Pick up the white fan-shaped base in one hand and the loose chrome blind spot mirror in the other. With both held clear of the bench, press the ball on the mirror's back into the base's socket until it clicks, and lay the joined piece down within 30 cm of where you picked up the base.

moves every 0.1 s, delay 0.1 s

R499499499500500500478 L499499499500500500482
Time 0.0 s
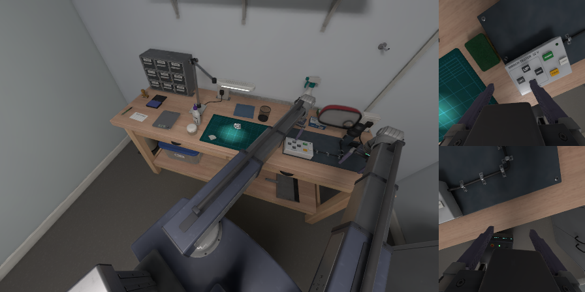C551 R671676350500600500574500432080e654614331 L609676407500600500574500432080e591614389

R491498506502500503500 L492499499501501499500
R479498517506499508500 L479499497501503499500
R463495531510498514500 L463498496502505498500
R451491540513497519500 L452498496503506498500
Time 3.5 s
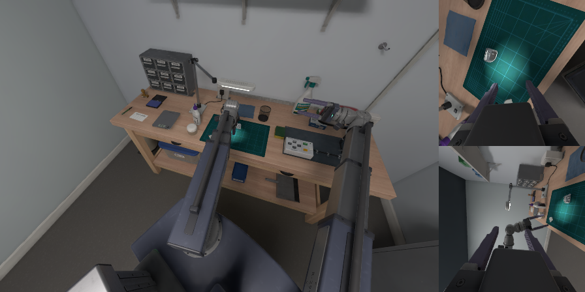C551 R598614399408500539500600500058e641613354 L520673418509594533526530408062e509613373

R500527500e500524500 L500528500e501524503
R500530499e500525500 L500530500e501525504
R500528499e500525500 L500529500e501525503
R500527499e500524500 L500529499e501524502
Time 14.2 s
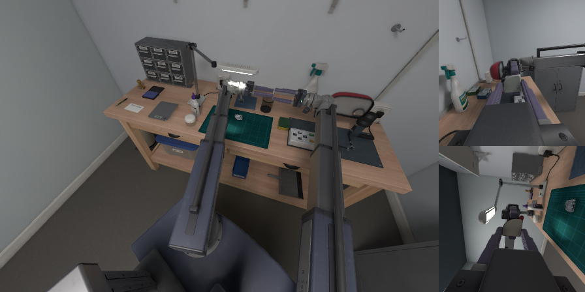C551 R571614424405500530500600500041e620614382 L572614426596500470470501405041e508614420

hold
hold
hold
hold
hold
hold
L500498499500500500535
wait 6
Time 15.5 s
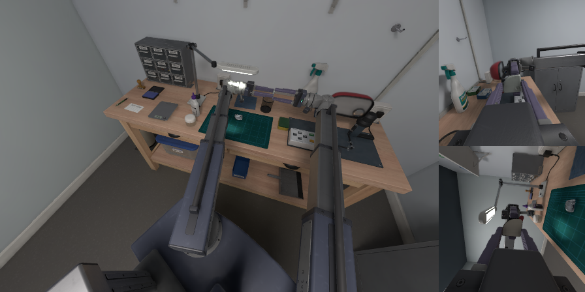C551 R571614424405500531500600500041e621614382 L572614426596500470470501404045e508614420

hold
L500499498
hold
R503498498 L495500500501500501500
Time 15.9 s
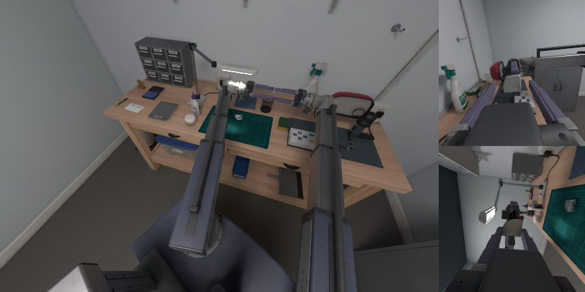C551 R571614424405500531500600500041e621614382 L572614426596500470470501404076e508614420

R510498496 L486503503501500502500
R514497493501500500500 L491517502503499508500
R513495491503501501500 L510538496507497517500
R507492489506502501500 L527553492512495523500
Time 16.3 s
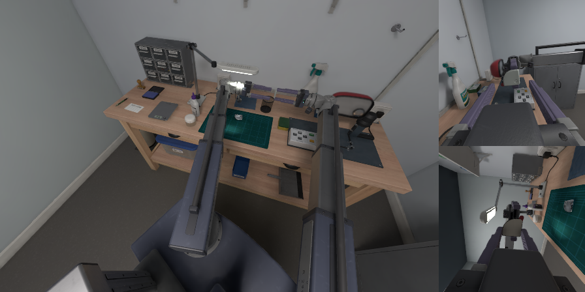C551 R574614423405500531500600501041e623614381 L568617427596505471471501404076e505614420

R500488488509503502500 L532558494515493525500
R494486487511504502500 L530548506517489521500
R491485488512505502500 L528530522518483514500
R492485488512506502500 L524513536519478506500
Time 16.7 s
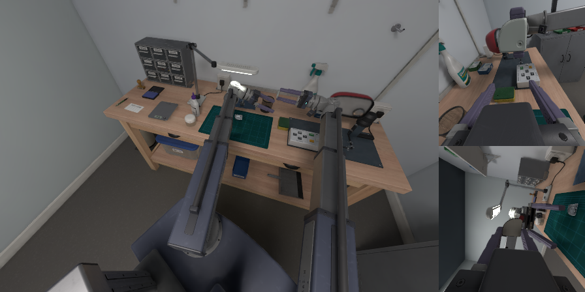C551 R575610419406494534498599511041e623614375 L579637426591537484478511403076e516614412

R492485489511506502500 L518501544519476502500
R492485489511506502500 L511498543519477503500
R492485488511506502500 L503502537520481507500
R492485488510506502500 L494510527519486513500
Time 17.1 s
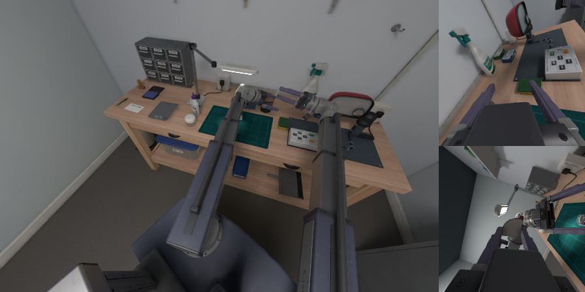C551 R572605415409486540497596526041e618614368 L587641442588543521505534406076e525614405

R492485488510507502500 L484519520518491520500
R492485488510507502500 L476525516516495524500
R493486488510507502500 L471525516514497526500
R494486488510508502500 L467523516513498527500
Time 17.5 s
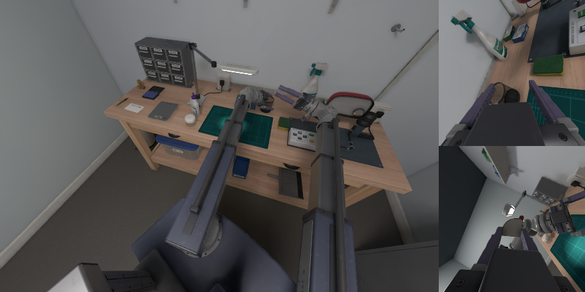C551 R569600411414478545498592540041e612614360 L582648451572554544506558419076e529614400

R494486488510508502500 L464519517514498528500
R494486487509509502500 L462515516513499528500
R494486487509509502500 L461510516513499528500
R495486487509509501500 L461506516513499528500
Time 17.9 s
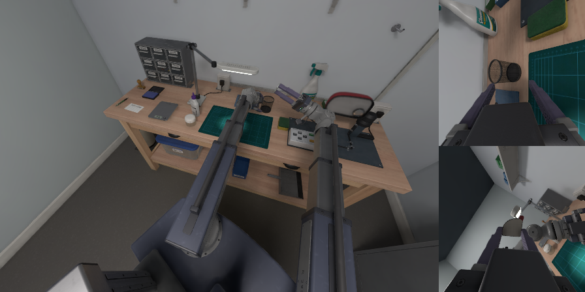C551 R566595407419470551501586551041e606614352 L569656458549567556483570431076e530614399

R495487487509509501500 L461501516513500528500
R496487486508509501500 L461497516512500528500
R496487486507510502500 L462493515512500528500
R496488486507510501500 L464488514512500528500
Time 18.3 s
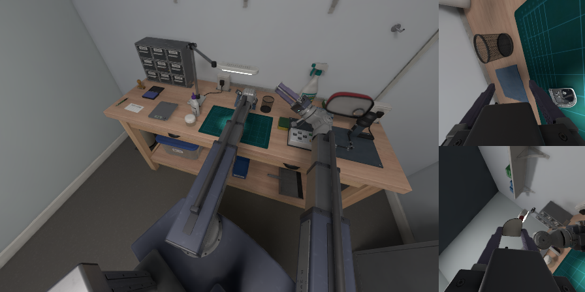C551 R564591402427463557507579561041e600614343 L553657465523569568457570443076e530614399

R497488485507510501500 L466484513512501528500
R498489485507511501500 L468480512512501528500
R498489485506511501500 L471476510512502528500
R498490485505511501500 L476473507512502528500
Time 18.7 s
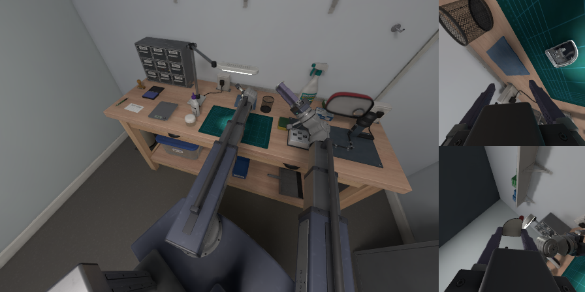C551 R563586397436456563514573566041e594614334 L540652471499561579432557455076e531614398

R499491484505511501500 L481470505511502528500
R499492484504511501500 L489472495509502529500
R500493484504511500500 L498476479505501528500
R501494484503511500500 L504487462499499527500
